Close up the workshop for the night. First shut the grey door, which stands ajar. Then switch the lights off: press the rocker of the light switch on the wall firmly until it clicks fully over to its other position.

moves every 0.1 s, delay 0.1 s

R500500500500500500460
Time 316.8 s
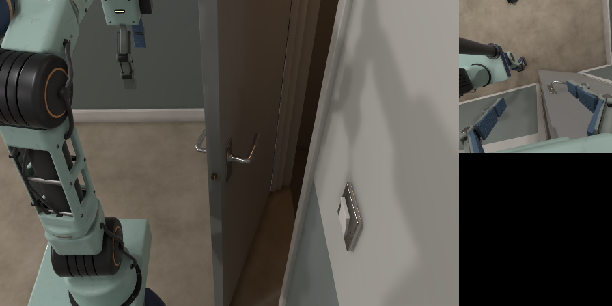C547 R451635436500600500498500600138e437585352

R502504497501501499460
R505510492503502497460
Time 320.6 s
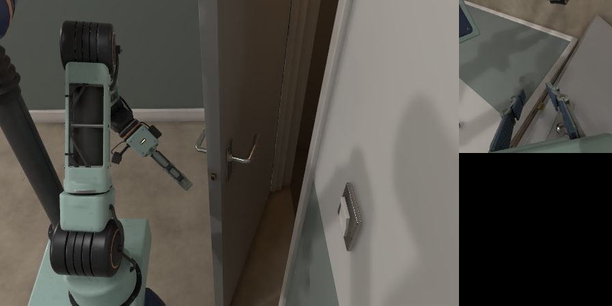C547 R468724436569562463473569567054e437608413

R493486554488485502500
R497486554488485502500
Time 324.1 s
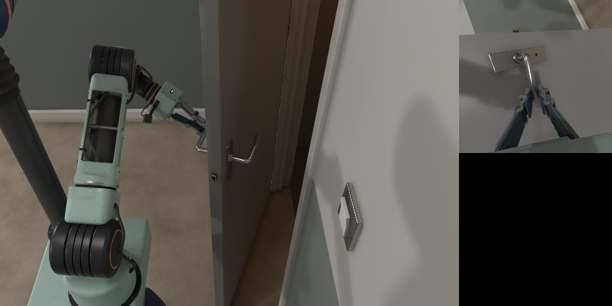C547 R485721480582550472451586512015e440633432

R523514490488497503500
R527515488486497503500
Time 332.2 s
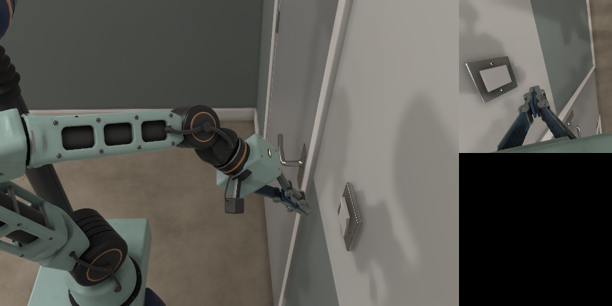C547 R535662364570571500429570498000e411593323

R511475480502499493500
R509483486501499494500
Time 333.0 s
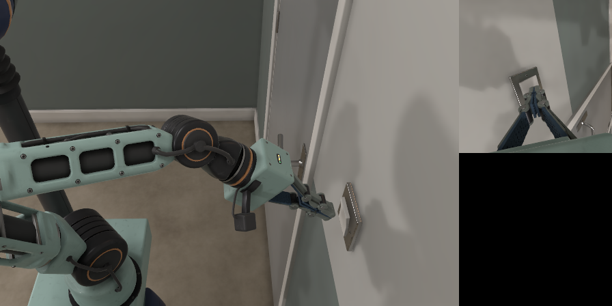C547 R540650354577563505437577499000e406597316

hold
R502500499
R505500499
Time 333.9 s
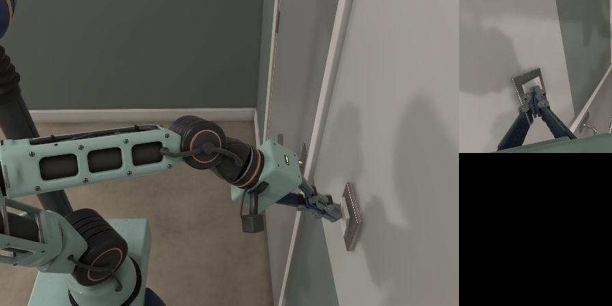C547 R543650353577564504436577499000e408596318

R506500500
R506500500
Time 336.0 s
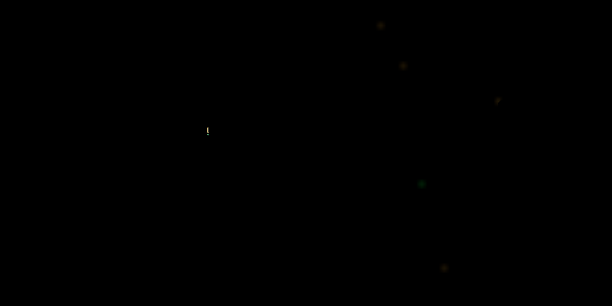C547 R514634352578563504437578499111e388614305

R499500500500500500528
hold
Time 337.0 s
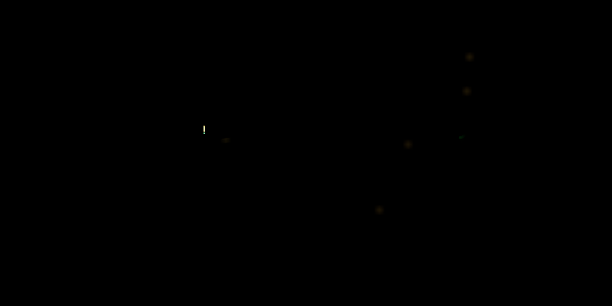C547 R513634352578563504437578499138e388614305

hold
hold
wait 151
done
